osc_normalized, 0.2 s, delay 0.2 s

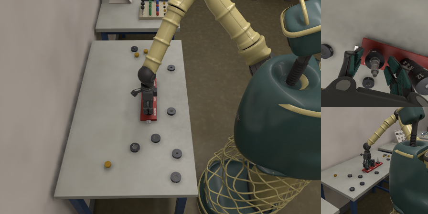R 641 -124 69, 0 1 -100, 10 -100 -1, 66. Base. Camera 509 769 1153, 5 -64 -77, -100 -8 1

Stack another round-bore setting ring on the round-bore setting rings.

[-0.049, 0.119, 0.178, 0.000, 0.000, 0.000, -0.18, 0.000, 0.000, 0.000]
